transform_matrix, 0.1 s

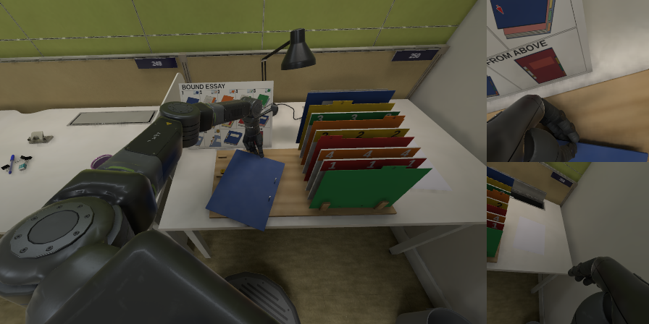R 370 -478 503, 0 0 -100, 100 0 0, 96, tips 15 -12 123, 21 106 124, 4 106 125, -13 107 122, -28 104 102. L 566 271 45, -40 -61 -69, -42 -55 72, 0, tips 13 -42 123, 23 -52 124, 5 -58 128, -10 -44 56, -22 -41 50. Base. Head 32 48. Camera 79 41 628, 54 36 -76, 53 -85 -2
right matrix: 0.000 1.000 0.000 0.370 1.000 0.000 0.001 -0.478 0.001 0.000 -1.000 0.503; gripper: 0.096; thumb: 0.015 -0.012 0.123; index: 0.021 0.106 0.124; middle: 0.004 0.106 0.125; ring: -0.013 0.107 0.122; little: -0.028 0.104 0.102
left matrix: 0.816 -0.421 -0.396 0.566 -0.577 -0.546 -0.608 0.271 0.040 0.724 -0.688 0.045; gripper: 0.000; thumb: 0.013 -0.042 0.123; index: 0.023 -0.052 0.124; middle: 0.005 -0.058 0.128; ring: -0.010 -0.044 0.056; little: -0.022 -0.041 0.050
base: 0.000 0.000 0.000
head: 0.562 0.830

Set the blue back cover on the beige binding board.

right matrix: 0.000 1.000 0.001 0.370 1.000 0.000 0.001 -0.478 0.001 0.001 -1.000 0.503
left matrix: 0.814 -0.459 -0.357 0.574 -0.580 -0.599 -0.552 0.280 0.040 0.656 -0.753 0.045; gripper: 0.006; thumb: 0.014 -0.036 0.123; index: 0.023 -0.058 0.124; middle: 0.005 -0.061 0.126; ring: -0.010 -0.043 0.057; little: -0.022 -0.040 0.051
